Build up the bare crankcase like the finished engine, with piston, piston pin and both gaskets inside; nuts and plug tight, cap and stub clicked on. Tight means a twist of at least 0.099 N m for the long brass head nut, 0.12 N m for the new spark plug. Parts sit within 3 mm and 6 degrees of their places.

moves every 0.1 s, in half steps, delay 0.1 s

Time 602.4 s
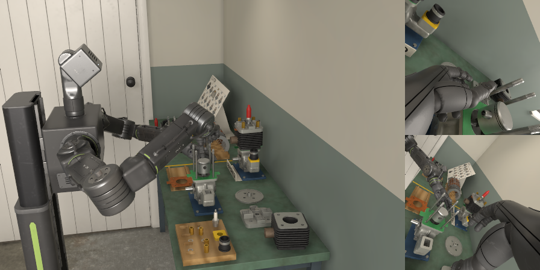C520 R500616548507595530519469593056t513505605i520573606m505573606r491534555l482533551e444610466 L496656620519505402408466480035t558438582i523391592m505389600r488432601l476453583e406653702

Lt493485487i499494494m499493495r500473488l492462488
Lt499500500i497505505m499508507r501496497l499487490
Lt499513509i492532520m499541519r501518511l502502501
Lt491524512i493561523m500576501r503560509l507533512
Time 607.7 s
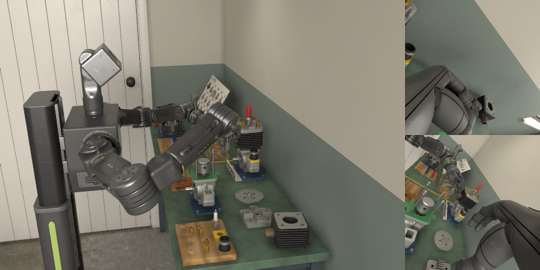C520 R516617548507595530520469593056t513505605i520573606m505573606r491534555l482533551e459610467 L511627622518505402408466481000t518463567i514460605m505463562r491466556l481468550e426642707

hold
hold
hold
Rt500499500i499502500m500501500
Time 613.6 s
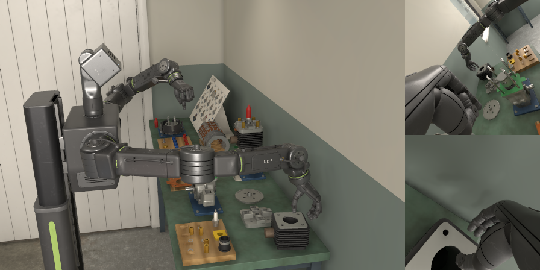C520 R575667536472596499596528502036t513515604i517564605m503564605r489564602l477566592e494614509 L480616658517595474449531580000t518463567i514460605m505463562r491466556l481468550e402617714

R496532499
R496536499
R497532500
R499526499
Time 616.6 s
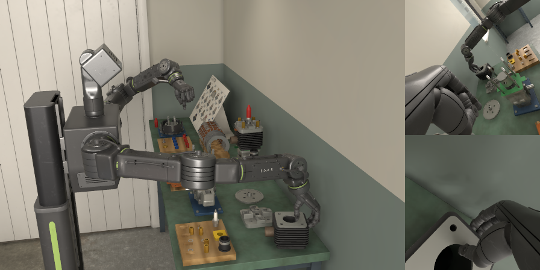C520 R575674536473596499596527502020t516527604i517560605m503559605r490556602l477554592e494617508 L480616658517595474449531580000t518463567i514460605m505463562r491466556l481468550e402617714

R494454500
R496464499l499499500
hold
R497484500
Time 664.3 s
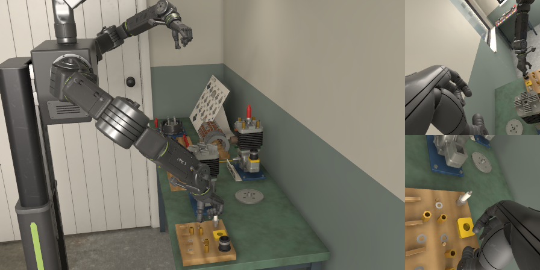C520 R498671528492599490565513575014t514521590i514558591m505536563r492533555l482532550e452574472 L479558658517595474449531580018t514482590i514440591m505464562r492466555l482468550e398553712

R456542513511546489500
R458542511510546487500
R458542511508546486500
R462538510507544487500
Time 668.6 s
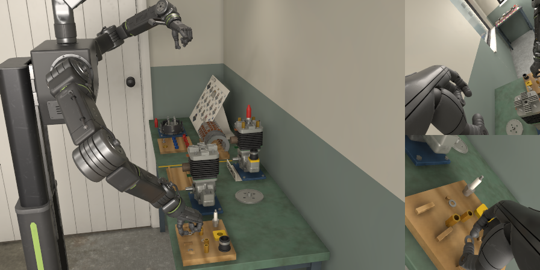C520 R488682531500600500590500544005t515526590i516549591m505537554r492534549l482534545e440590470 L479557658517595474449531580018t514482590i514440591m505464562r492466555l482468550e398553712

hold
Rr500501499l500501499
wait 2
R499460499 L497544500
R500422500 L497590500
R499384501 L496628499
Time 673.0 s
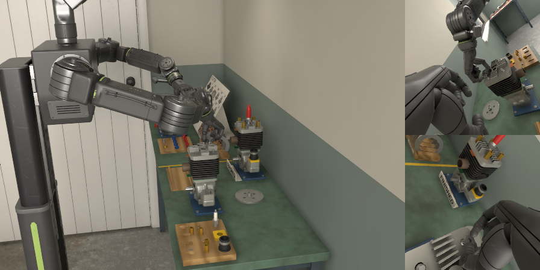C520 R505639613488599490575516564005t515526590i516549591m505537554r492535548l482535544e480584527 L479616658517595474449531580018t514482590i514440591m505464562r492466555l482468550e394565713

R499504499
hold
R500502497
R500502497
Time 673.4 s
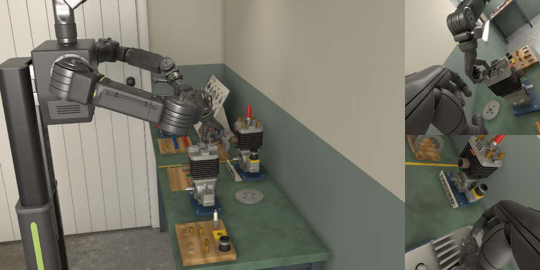C520 R505639613488599490575516564005t515526590i516549591m505537554r492535548l482535544e480585528 L479616658517595474449531580018t514482590i514440591m505464562r492466555l482468550e394565713

R500502497
R499504499
R497504497
hold
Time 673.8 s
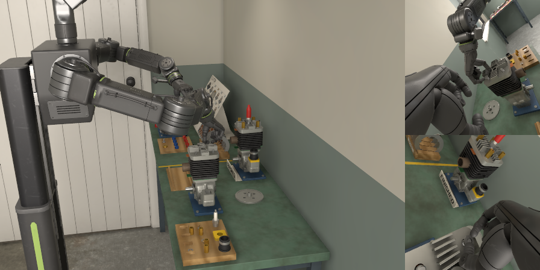C520 R505640613488599490575516564005t515526590i516549591m505537554r492535548l482535544e480585528 L479616658517595474449531580018t514482590i514440591m505464562r492466555l482468550e394565713

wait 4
R499500499
hold
hold
hold
Rt500503499
Rt500501500i500499500
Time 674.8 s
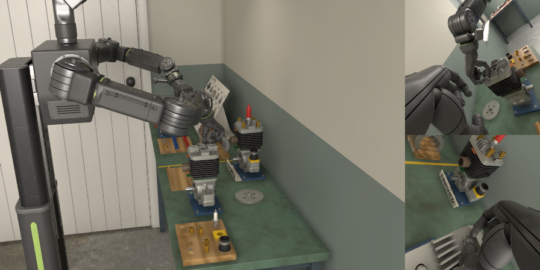C520 R505641613488599490575516564005t515526590i516549591m505537554r492535548l482535544e480585528 L479616658517595474449531580018t514482590i514440591m505464562r492466555l482468550e394565713

Rt500499500i500501500
Ri500502500
Rt500497500i500503500
Ri499505500m500499503r500500502l500500501
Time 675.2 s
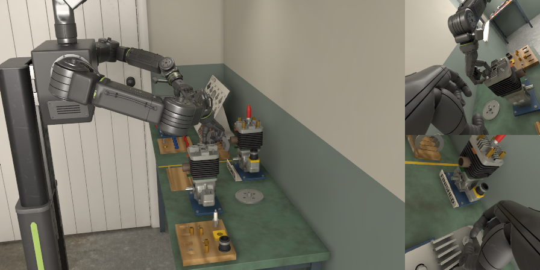C520 R505640613488599490575516564006t515526590i516550591m505537554r492535548l482535544e480585528 L479616658517595474449531580018t514482590i514440591m505464562r492466555l482468550e394565713

Rt500499500m500500505r500500503
Rm500499506r500499503l501498503
Rm500500505r500498503l500499503
R499494499r500498503
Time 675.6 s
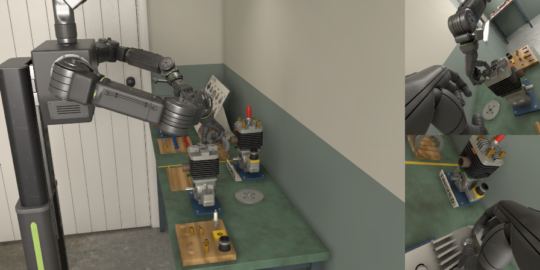C520 R505640613488599490575516564009t515524590i515555591m505536559r492534551l482534546e480585528 L479616658517595474449531580018t514482590i514440591m505464562r492466555l482468550e394565713

R499486499m500500502l500500501
R499472499r500500502l500500501
R497464497r500501502l501499503
R497470497
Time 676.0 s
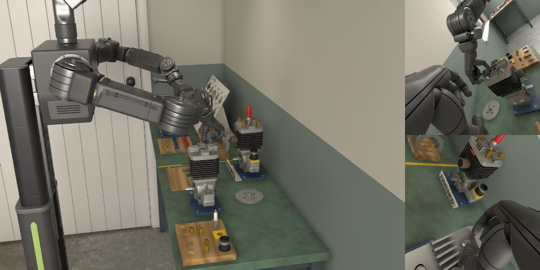C520 R505638613488599490575516564009t515524590i515555591m505536562r492533554l482533548e480584528 L479616658517595474449531580018t514482590i514440591m505464562r492466555l482468550e394565713

Rl500500501
hold
R499498499
Rl500500501
R497492497t499497500i499503500
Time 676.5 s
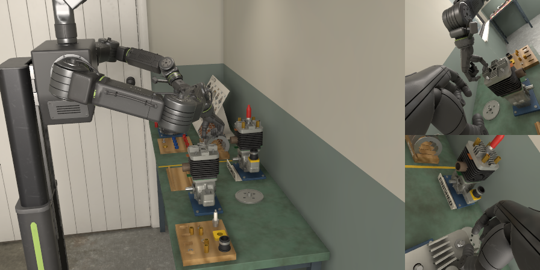C520 R505635613488599490575516564009t515524590i515555591m505536562r492534555l482533549e480583527 L479616658517595474449531580018t514482590i514440591m505464562r492466555l482468550e394565713

R497462492501502499500e507472493
R494432477501504499500e513440479
R489440443503510497500t500499500i500501500e506446446
R480472404503514497500e490470411
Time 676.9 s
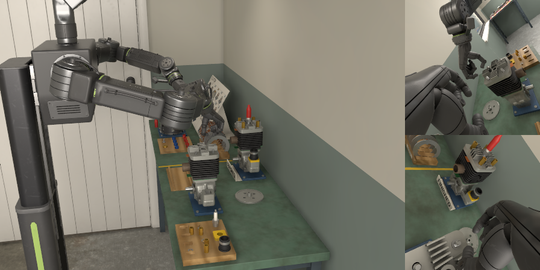C520 R505628612489599491576515563013t514521590i514558592m505536562r492534555l482533550e482576524 L479616658517595474449531580018t514482590i514440591m505464562r492466555l482468550e394565713

R476516380503516497500
R476542371501518496500
R474560373501518496500
R474564376501518496500
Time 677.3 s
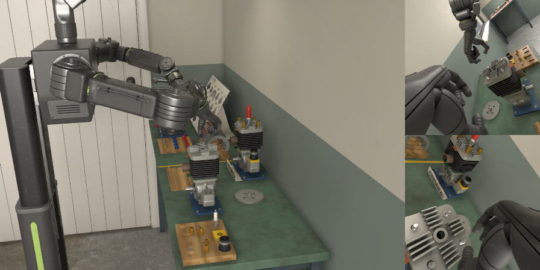C520 R502630592491599494583511555013t514521590i514558592m505536562r492534555l482533550e476578504 L479616658517595474449531580018t514482590i514440591m505464562r492466555l482468550e394565713

R473566380503518497500
R474566378501518496500
R474566378501518496500
R474566378501518496500
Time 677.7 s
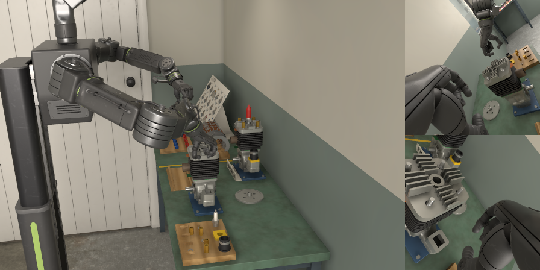C520 R498642571493600496588508546013t514521590i514558592m505536562r492534555l482533550e464582486 L479616658517595474449531580018t514482590i514440591m505464562r492466555l482468550e394565713

R474566378501518496500
R476564380501518496500
R476564380501518496500
R474566381501518496500
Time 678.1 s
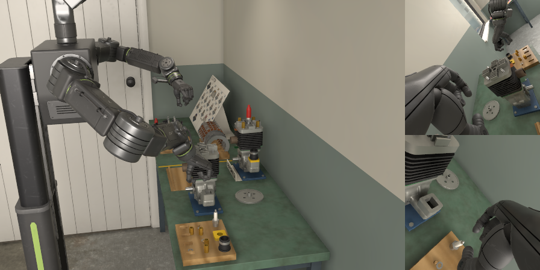C520 R494653550495600498593505536013t514521590i514558592m505536562r492534555l482533550e451582473 L479616658517595474449531580018t514482590i514440591m505464562r492466555l482468550e394565713

R474568381500518494500
R476570383500518494500
R477576390501518493500
R477582401500516494500
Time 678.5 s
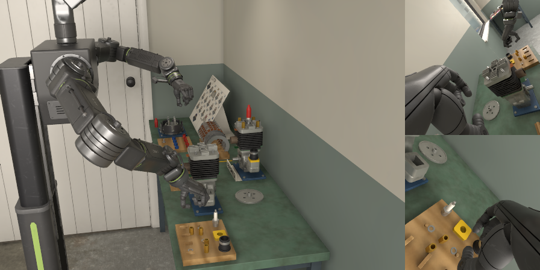C520 R491666530498600500596502526013t514521590i514558592m505536562r492534555l482533550e440580466 L479616658517595474449531580018t514482590i514440591m505464562r492466555l482468550e394565713

R483584429501512496500
R489578458500508497500e504526510
R496552482e510524513
R497526494
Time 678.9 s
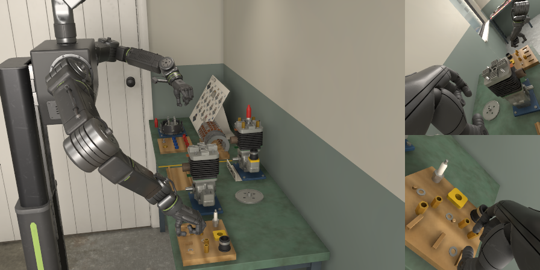C520 R488680518500600501598500519013t514521590i514558592m505536562r492534555l482533550e438584467 L479616658517595474449531580018t514482590i514440591m505464562r492466555l482468550e394565713

hold
hold
hold
hold
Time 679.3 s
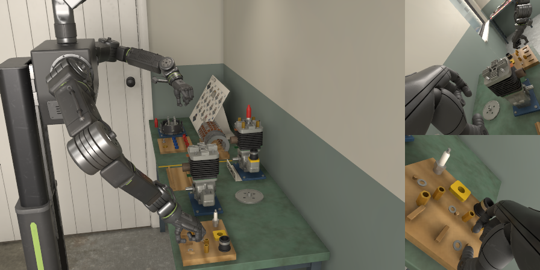C520 R488682518500600500598500519013t514521590i514558592m505536562r492534555l482533550e438585467 L479616658517595474449531580018t514482590i514440591m505464562r492466555l482468550e394565713

hold
R501498501
R500498503
hold
hold
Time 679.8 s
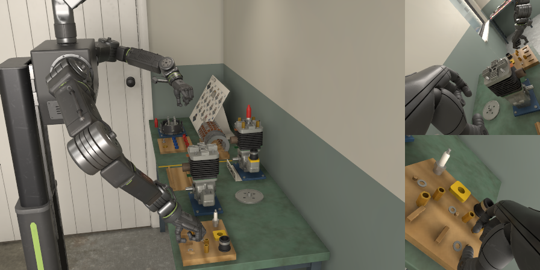C520 R488682518500600500598500519013t514521590i514558592m505536562r492534555l482533550e439585467 L479616658517595474449531580018t514482590i514440591m505464562r492466555l482468550e394565713

hold
R497508500
R497518500
R497530500
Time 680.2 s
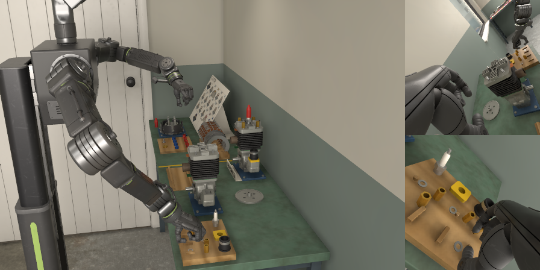C520 R488683518500600500598500519013t514521590i514558592m505536562r492534555l482533550e439586467 L479616658517595474449531580018t514482590i514440591m505464562r492466555l482468550e394565713

R499534499
R499532499
R499524499
R497516500
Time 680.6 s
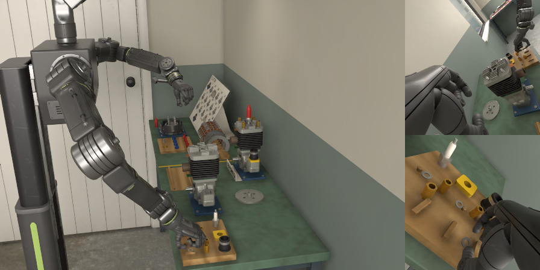C520 R488688518500600500598500519013t514521590i514558592m505536562r492534555l482533550e439589469 L479616658517595474449531580018t514482590i514440591m505464562r492466555l482468550e394565713

R499510501
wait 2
R499500499
Rt500505500i500496500
hold
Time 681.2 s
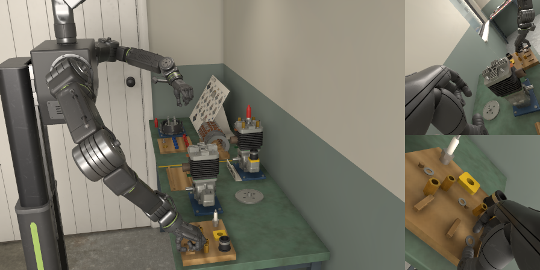C520 R488690518500600500598500519013t514521590i514558591m505536562r492534555l482533550e440590470 L479616658517595474449531580018t514482590i514440591m505464562r492466555l482468550e394565713

Ri500496500
Ri500496501
Ri500496501
Rt500501500i500496500
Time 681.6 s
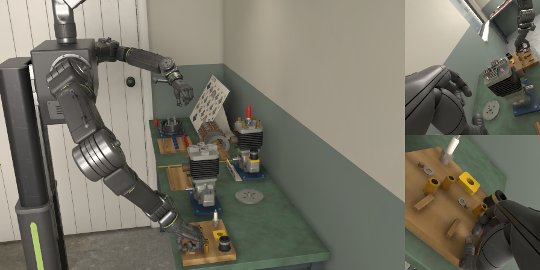C520 R488690518500600500598500519006t514526590i515553591m505536562r492534555l482533550e440590470 L479616658517595474449531580018t514482590i514440591m505464562r492466555l482468550e394565713

Rt501502500i501495500
Rt501503500i501495500
Rt500499500i500499500
Rt500503498i500497498m500500499r500500499l500500498
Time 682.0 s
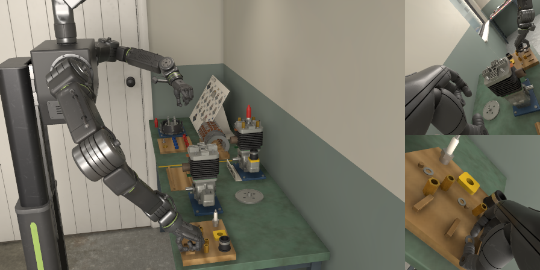C520 R488690518500600500598499519004t514526591i515550592m505536562r492534555l482533550e440590470 L479616658517595474449531580018t514482590i514440591m505464562r492466555l482468550e394565713

R497500500m500500497r500500497l501500498
R497494500t501505497i501496498
R499488499t501505498m500500497l501500498
R499482499m500500497r500500498l500500498
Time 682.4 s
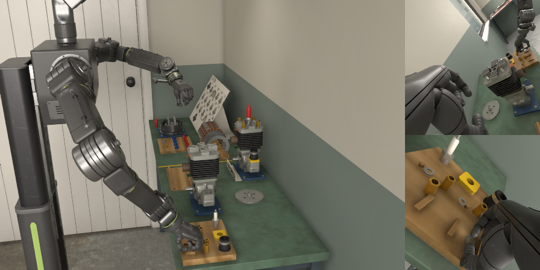C520 R488689518500600500598500519004t514526590i515550591m505536559r492534553l483533548e439590470 L479616658517595474449531580018t514482590i514440591m505464562r492466555l482468550e394565713

R500472500r500500498l500500498
R499458501
R499458501m500500498r500500498l500500498
R497472500
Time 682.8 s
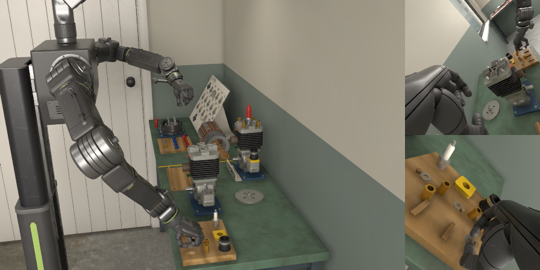C520 R488684518500600500598500519004t514527590i516550591m505536557r492534551l482533546e438586467 L479616658517595474449531580018t514482590i514440591m505464562r492466555l482468550e394565713

hold
Rm500501499r499501499l500501499
hold
hold
R504472521500502503500
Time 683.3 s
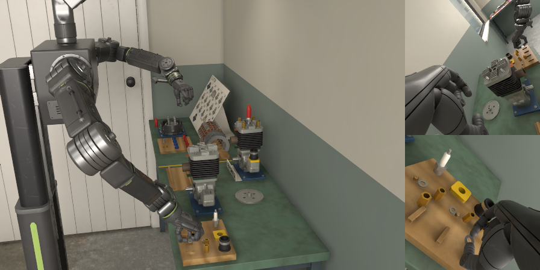C520 R488682518500600500598500519004t514527590i516550591m505537555r491534549l482534544e438585467 L479616658517595474449531580018t514482590i514440591m505464562r492466555l482468550e394565713

R510444544499502504500r500501499l500501499
R520426574499500507500
R523426593499500510500e547498524
R526430607499500510500e562506537
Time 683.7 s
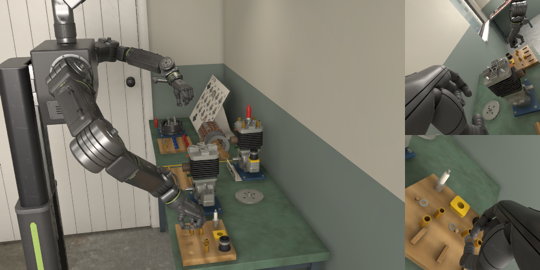C520 R491672529497600499598503518004t514527590i516550591m505537555r492535548l482535544e442584469 L479616658517595474449531580018t514482590i514440591m505464562r492466555l482468550e394565713

R527432612499500510500
R528434613499500510500
R528436613499500510500
R528436613499500510500
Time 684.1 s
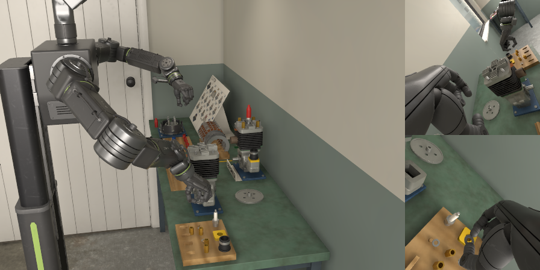C520 R496660548491600498598509518004t514527590i516550591m505537555r492535548l482535544e454586478 L479616658517595474449531580018t514482590i514440591m505464562r492466555l482468550e394565713

R528436613499500510500e578504580
R528436613499500510500
R528436613499500510500e578484595
R527436615499500510500e579460602
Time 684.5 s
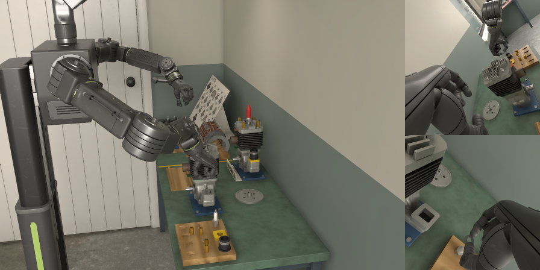C520 R500649568484599497597516518004t514527590i516550591m505537555r492535548l482535544e467586492 L479616658517595474449531580018t514482590i514440591m505464562r492466555l482468550e394565713

R528436613499500510500e579436610
R527438612499500510500e572418614
R527446606500500508500e560414616
R523466590500500506500e541434603
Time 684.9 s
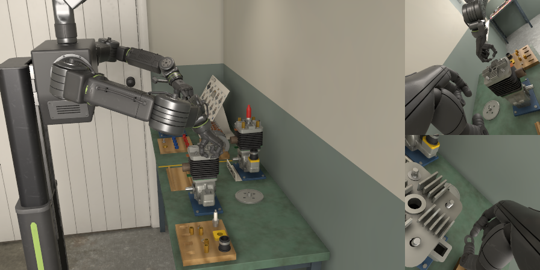C520 R505639588478598496596522517004t514527590i516550591m505537555r492535548l482535544e480574512 L479616658517595474449531580018t514482590i514440591m505464562r492466555l482468550e394565713

R519488569500500506500e524464581
R509502540500500503500
R504504516
hold
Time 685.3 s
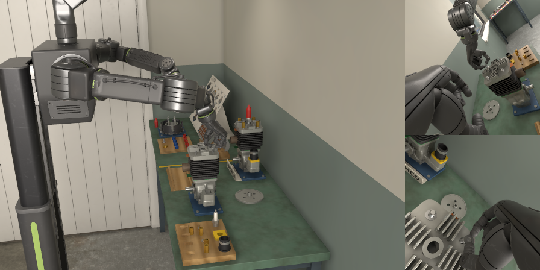C520 R507638598476597495595525517004t514527590i516550591m505537555r492535548l482535544e483569522 L479616658517595474449531580018t514482590i514440591m505464562r492466555l482468550e394565713

hold
R497498497
hold
hold
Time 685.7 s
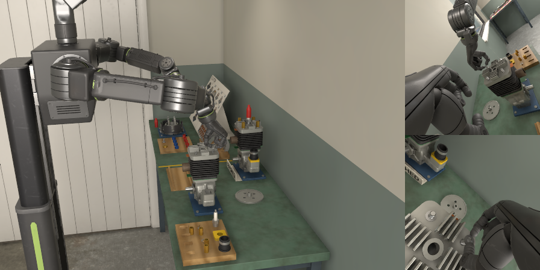C520 R507638598476597496595524517004t514527590i516550591m505537555r492535548l482535544e483569522 L479616658517595474449531580018t514482590i514440591m505464562r492466555l482468550e394565713

hold
R497498494
hold
hold
hold
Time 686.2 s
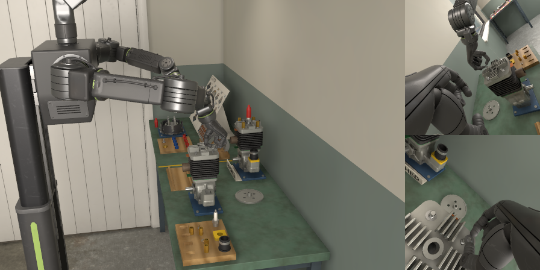C520 R507638597476597496595524517004t514527590i516550591m505537555r492535548l482535544e483569522 L479616658517595474449531580018t514482590i514440591m505464562r492466555l482468550e394565713

hold
R499502499
R497504500
R497506500
R499506499
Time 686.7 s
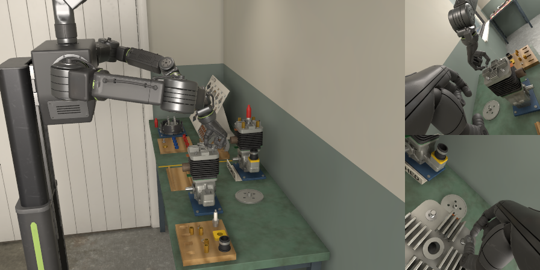C520 R507639598476597496595524517004t514527590i516550591m505537555r492535548l482535544e483570522 L479616658517595474449531580018t514482590i514440591m505464562r492466555l482468550e394565713

hold
R500502497
R500502497
hold
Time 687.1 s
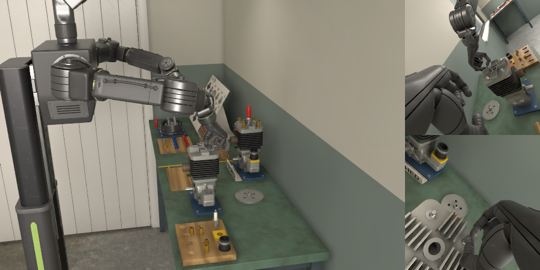C520 R508639598476597496595524517004t514527590i516550591m505537555r492535548l482535544e483570522 L479616658517595474449531580018t514482590i514440591m505464562r492466555l482468550e394565713

R499502496
R497502497
R497504497
R497504497
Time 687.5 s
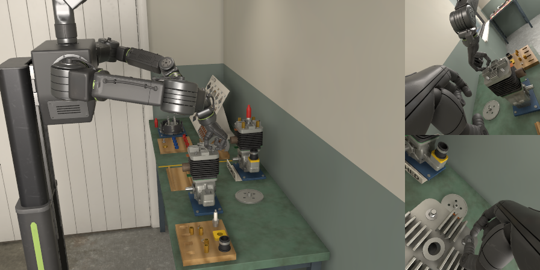C520 R508640597476597496595524517004t514527590i516550591m505537555r492535548l482535544e482571522 L479616658517595474449531580018t514482590i514440591m505464562r492466555l482468550e394565713

hold
hold
hold
Rt501504499i500497499
Rt500501500i500499500
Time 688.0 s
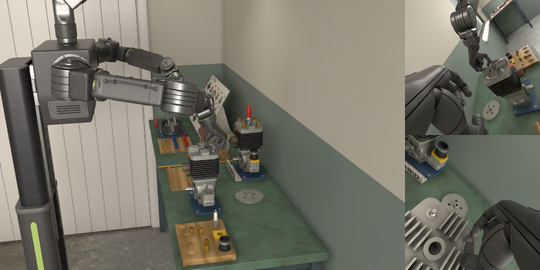C520 R508640597476597496595524517004t514527590i516550591m505537555r492535548l482535544e482571522 L479616658517595474449531580018t514482590i514440591m505464562r492466555l482468550e394565713

Rt500499500i500501500
Rt500498500
Rt500497500i500503500
Ri499505500m500499503r500499502l500500501
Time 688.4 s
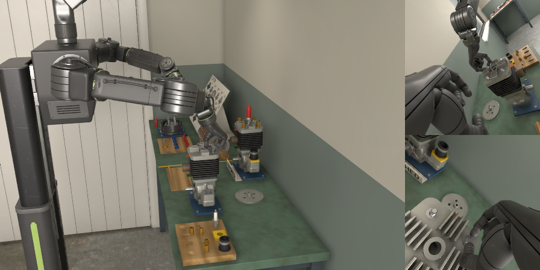C520 R507640597476597496595524517006t514526591i515550592m505537555r492535548l482535544e482571522 L479616658517595474449531580018t514482590i514440591m505464562r492466555l482468550e394565713

Rm500500505r500499504l501498503
Rm500499506r500499503
R499498499l500499502
R499494499m500500503r500500502l500500501
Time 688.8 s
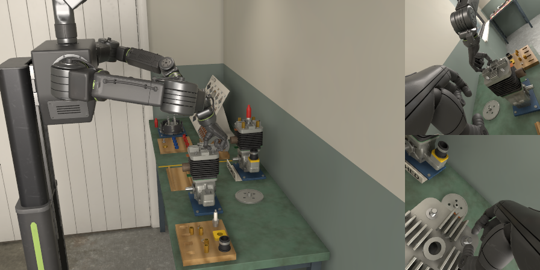C520 R507640597476597496595524517009t514524591i515555592m505536560r492534551l482533546e482571522 L479616658517595474449531580018t514482590i514440591m505464562r492466555l482468550e394565713

R499486499l500500501
R497472497l500500501e503474500
R497464497r500500502l500500501e504458501
R497470497l500500501e504460504
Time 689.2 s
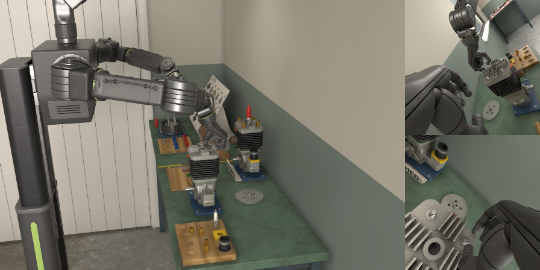C520 R508638597476597496596524517010t514524591i514555592m505537562r492534553l482533547e483567522 L479616658517595474449531580018t514482590i514440591m505464562r492466555l482468550e394565713

Rr500500502l500500501e501480501
Rl500500501
Rr500500501l500500501
R500500497
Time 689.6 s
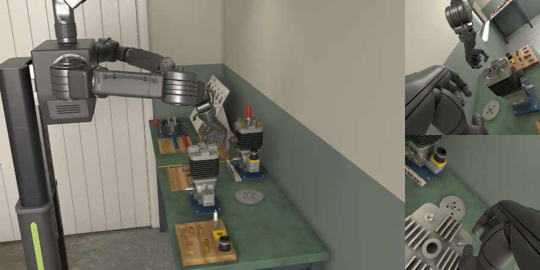C520 R507635597476597496595524517010t514524591i514555592m505537562r492534555l482533549e483565523 L479616658517595474449531580018t514482590i514440591m505464562r492466555l482468550e394565713

R499498493l501500501
R494494472500504497500
R490494445501510496500t500497500i500503500
R484510417501516493500
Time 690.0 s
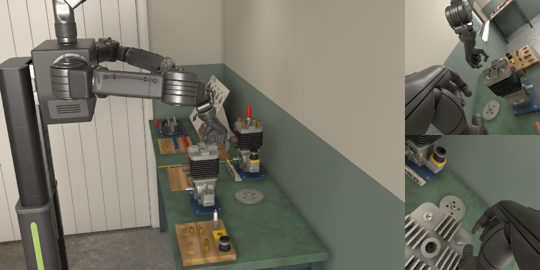C520 R507635595477597496596523516010t514524591i514555592m505537562r492534555l482533550e482564519 L479616658517595474449531580018t514482590i514440591m505464562r492466555l482468550e394565713

R481532397501520490500
R481548388500522489500e473518419
R480554387500522489500
R480556390499522490500
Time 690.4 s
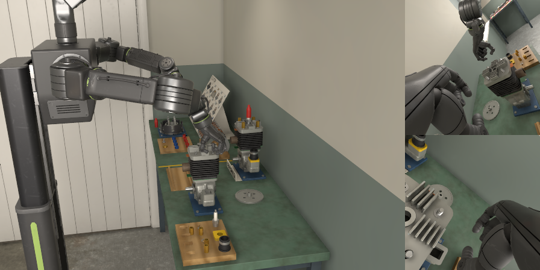C520 R505640578482598499598518505014t514521591i514558592m505537562r492534555l482533550e478567504 L479616658517595474449531580018t514482590i514440591m505464562r492466555l482468550e394565713

R480556390499522490500
R480556390499522490500
R480558390499524490500e455522432
R480560390499524490500e453522439
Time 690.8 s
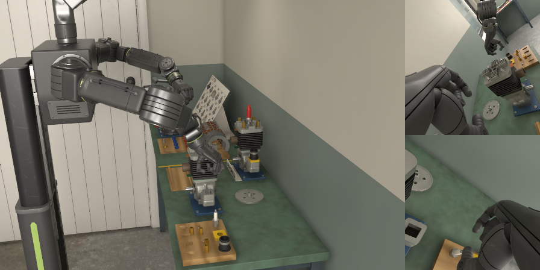C520 R502650559488599501599512492014t514521591i514558592m505537562r492534555l482533550e470572491 L479616658517595474449531580018t514482590i514440591m505464562r492466555l482468550e394565713

R480560393499522490500e452522444
R481566397497522489500e456526453
R480574404497522489500e463528466
R484586419497522489500
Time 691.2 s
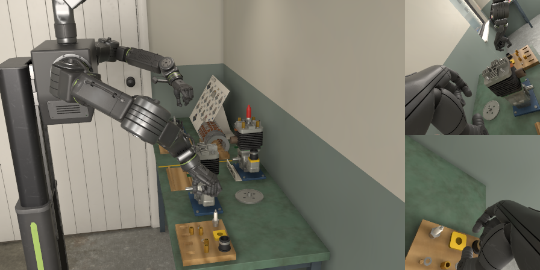C520 R500661541495600501597505478014t514521591i514558592m505537562r492534555l482533550e463576482 L479616658517595474449531580018t514482590i514440591m505464562r492466555l482468550e394565713

R487592439496520490500
R493592462497514494500
R496578482499508496500
R496550493
